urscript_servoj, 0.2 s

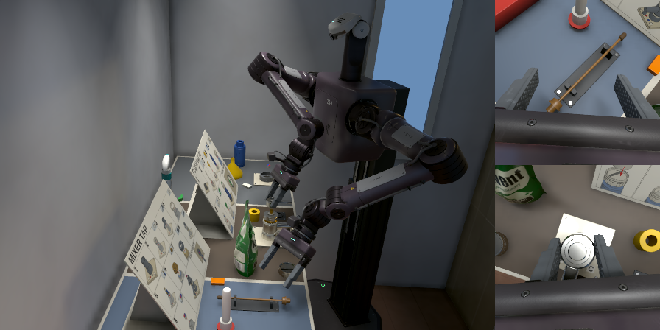R joints 115 -17 -112 112 -69 -12 33, 350 101 158, 47 4 -88, 9 -100 0, 39. L joints 23 95 -63 125 -11 -46 -66, 445 416 108, 66 26 -70, 37 -93 0, 90. Torso joints 761. Base. Camera 814 1282 860, -27 -87 -41, -96 28 4
servoj([1.9996, -0.3041, -1.9604, 1.9499, -1.2084, -0.2149, 0.5795]) # right
rq_move(165) # right
servoj([0.4011, 1.6592, -1.0939, 2.1903, -0.1846, -0.7983, -1.1560]) # left
rq_move(45) # left
set_torso([0.761])
set_base([0.000, 0.000, 0.0000])

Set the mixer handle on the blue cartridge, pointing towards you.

servoj([1.9826, -0.3124, -1.9818, 1.9428, -1.1954, -0.2341, 0.5781]) # right
rq_move(177) # right
servoj([0.4001, 1.6596, -1.0948, 2.1903, -0.1821, -0.7980, -1.1573]) # left
set_base([0.000, 0.000, 0.0003])
